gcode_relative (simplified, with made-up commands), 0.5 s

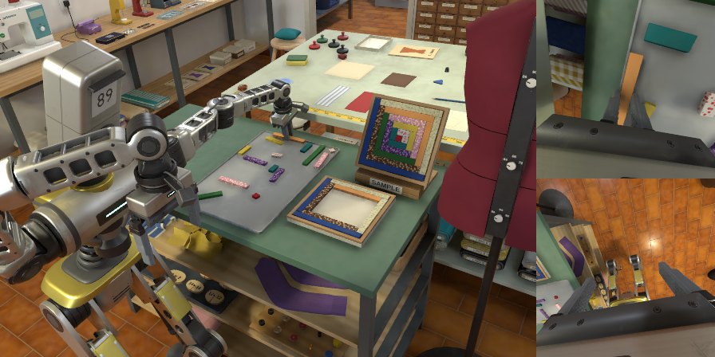R 394 -86 369, 0 0 -100, 0 -100 0, 110. L 37 837 25, 0 17 -98, 2 -98 -17, 19. Base. Camera 942 -504 927, -50 66 -56, 82 56 -8

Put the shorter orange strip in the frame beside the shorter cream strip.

T2 G91 G1 X27.5 Y-40.6 Z16.2 A0.0 B0.0 C0.0 S0.0
